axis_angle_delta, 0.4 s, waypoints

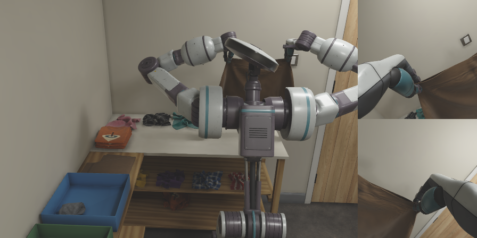R 647 -275 1358, 48 0 -87, 87 2 48, 0, tips 21 49 154, 29 68 155, 5 62 154. L 638 67 1352, 48 0 -88, -88 -1 -48, 0, tips 22 -46 154, 31 -63 155, 4 -58 154. Base. Camera -1295 239 1815, 91 6 -41, 6 -100 0

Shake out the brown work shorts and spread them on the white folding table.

right position: 2.1 0.1 2.8; rotation: -0.04 0.99 0.12 0.5; gripper: 0.0; thumb: 0.4 3.7 -1.7; index: 0.0 -2.4 -1.1; middle: 0.1 -1.1 -0.6
left position: 2.1 0.2 2.8; rotation: 0.08 0.95 0.30 0.6; gripper: 0.0; thumb: 0.4 -3.5 -1.6; index: -0.3 2.4 -1.1; middle: 0.3 0.8 -0.5
base: 0.0 0.0 0.0
